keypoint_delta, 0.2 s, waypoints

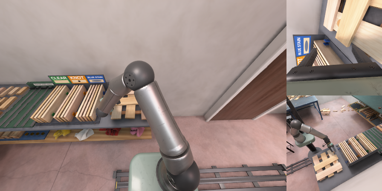R -272 610 485, -17 59 79, 38 78 -50, 96. Base. Camera 738, 0 74 67, 100 0 0

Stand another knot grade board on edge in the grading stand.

R516513490521468511496485523 B500500500
